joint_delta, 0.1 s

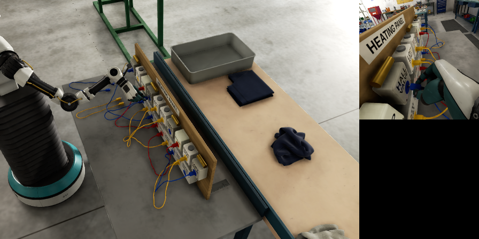R joints 34 36 77 -19 -85 119, 531 -634 199, 63 -35 -69, -48 -88 0, 2, tips 13 34 124, 16 58 125, 6 45 62, -10 43 56, -22 42 51. Torso joints 369. Base. Camera -304 -1784 1506, 49 49 -72, 74 -67 4

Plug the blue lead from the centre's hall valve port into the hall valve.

R483513517519502500498t507522491i504479490m500500500r500500500l500500500 B500500500
